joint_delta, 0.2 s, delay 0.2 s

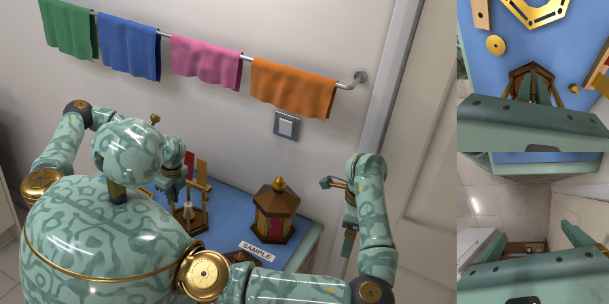R joints 128 76 -99 104 -132 140 -127, 411 -434 273, 0 -1 -100, 98 20 0, 110. L joints 107 35 -109 112 117 -88 8, 436 137 83, 0 0 -100, 100 -6 0, 11. Torso joints 317. Base. Camera -446 -561 1119, 70 39 -60, 52 -86 4

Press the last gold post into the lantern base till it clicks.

R499501500501500499501500 L501499501498504498499517 B500500500
